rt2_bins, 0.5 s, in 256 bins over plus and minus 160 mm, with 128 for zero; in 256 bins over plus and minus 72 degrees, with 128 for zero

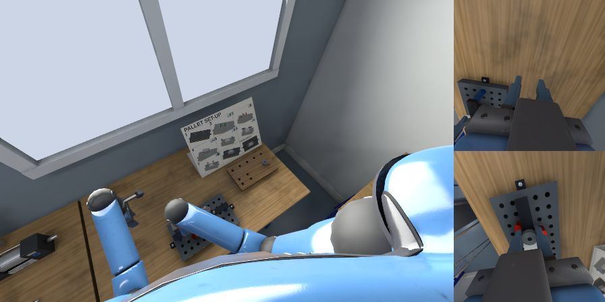R 309 86 105, 0 1 -100, 97 26 1, 29. L 398 303 120, -1 0 -100, 95 30 -1, 34. Base. Camera 100 -18 901, 55 -16 -82, -27 -96 0

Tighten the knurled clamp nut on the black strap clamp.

0 128 128 129 128 128 22 255 128 128 128 128 128 128 164 128 128 128
